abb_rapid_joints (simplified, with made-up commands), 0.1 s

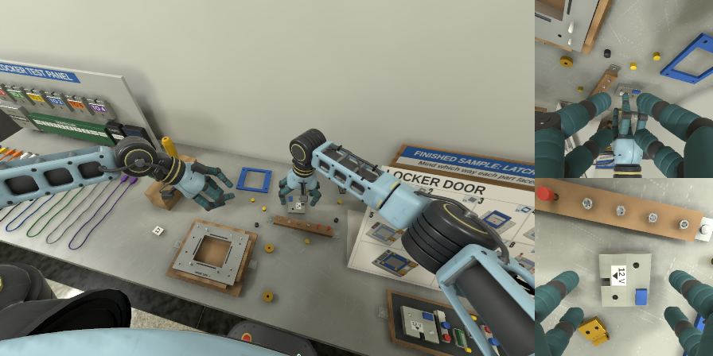R joints 66 2 -78 59 64 -87 -46, 519 19 53, 0 -1 -100, -20 98 -1, 76, tips 19 -46 131, 19 46 131, -19 46 131, -19 -46 131. L joints 68 89 -84 130 -80 42 58, 409 210 160, 29 -57 -77, 89 46 0, 21, tips 19 18 131, 19 -19 131, -19 -18 131, -19 18 131. Torso joints 771. Base. Camera 128 21 616, 61 16 -77, 25 -97 0
T_ROB_R: MoveAbsJ [66.2,1.7,-78.0,59.1,63.7,-87.0,-46.1], v10, fine, tool0;
T_ROB_R: g_MoveTo 76.0;
T_ROB_R: Set_thumb [18.9,-45.8,130.9];
T_ROB_R: Set_index [18.6,46.4,130.9];
T_ROB_R: Set_middle [-18.6,45.8,131.3];
T_ROB_R: Set_ring [-18.6,-46.0,131.2];
T_ROB_L: MoveAbsJ [67.6,89.1,-83.6,129.5,-80.4,41.8,58.2], v10, fine, tool0;
T_ROB_L: g_MoveTo 20.5;
T_ROB_L: Set_thumb [18.5,18.2,131.0];
T_ROB_L: Set_index [18.6,-18.5,131.4];
T_ROB_L: Set_middle [-18.6,-17.6,131.2];
T_ROB_L: Set_ring [-18.6,17.6,131.2];
Set_torso [770.8];
Set_base [0.0,0.0,0.0];

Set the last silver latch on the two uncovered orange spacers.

T_ROB_R: MoveAbsJ [65.2,1.0,-78.4,57.2,63.3,-85.3,-47.0], v80, fine, tool0;
T_ROB_R: g_MoveTo 66.7;
T_ROB_R: Set_thumb [18.9,-40.8,130.9];
T_ROB_R: Set_index [18.6,41.4,130.9];
T_ROB_R: Set_middle [-18.6,41.8,131.3];
T_ROB_R: Set_ring [-18.6,-41.0,131.2];
T_ROB_L: MoveAbsJ [67.5,85.5,-83.7,131.1,-85.6,44.5,62.3], v150, fine, tool0;
T_ROB_L: g_MoveTo 34.0;
T_ROB_L: Set_thumb [18.5,27.2,131.0];
T_ROB_L: Set_index [18.6,-27.0,131.4];
T_ROB_L: Set_middle [-18.6,-27.1,131.2];
T_ROB_L: Set_ring [-18.6,27.1,131.2];
